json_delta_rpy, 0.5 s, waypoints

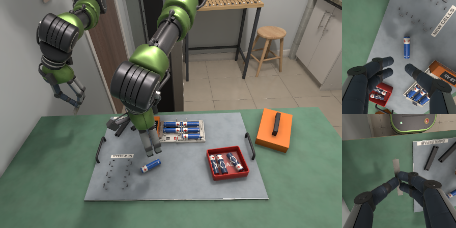R 416 -242 150, 0 9 -100, -1 100 9, 0, tips 0 -8 145, 12 6 146, -12 7 146. L 583 26 120, 14 10 -99, -90 -40 -16, 20, tips 0 19 146, 12 -18 146, -12 -18 146. Base. Camera 923 120 574, -71 -6 -70, -3 100 -6

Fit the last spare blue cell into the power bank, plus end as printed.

{"right": {"position": {"x": -1.3, "y": 0.6, "z": 0.7}, "rotation": {"roll": 0.0, "pitch": -0.1, "yaw": 0.0}, "thumb": {"thumb_x": 0.0, "thumb_y": 6.3, "thumb_z": -2.4}, "index": {"index_x": 0.0, "index_y": -5.6, "index_z": -2.6}, "middle": {"middle_x": 0.0, "middle_y": -5.4, "middle_z": -1.9}}, "left": {"position": {"x": -1.5, "y": -15.4, "z": 2.9}, "rotation": {"roll": -1.2, "pitch": -1.2, "yaw": 8.2}, "thumb": {"thumb_x": 0.0, "thumb_y": -0.1, "thumb_z": 0.0}, "index": {"index_x": 0.0, "index_y": 0.7, "index_z": -0.1}, "middle": {"middle_x": 0.0, "middle_y": 0.5, "middle_z": -0.1}}, "base": {"forward": -0.1, "left": 0.0, "turn_left": 0.0}}
